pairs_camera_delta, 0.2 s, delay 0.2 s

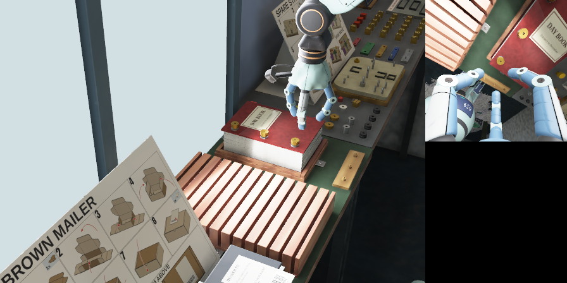R 216 -58 1385, 0 82 57, 35 -53 77, 50, tips 0 -33 146, 29 16 147, -28 16 146. Base. Camera 894, 0 -83 -56

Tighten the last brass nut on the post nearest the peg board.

position x=+24 y=-32 z=-37 rotation rx=-0.1 ry=+0.2 rz=-0.1 grip=+1 thumb thumb_x=+0 thumb_y=+0 thumb_z=+0 index index_x=+0 index_y=+0 index_z=+0 middle middle_x=+0 middle_y=+1 middle_z=+0
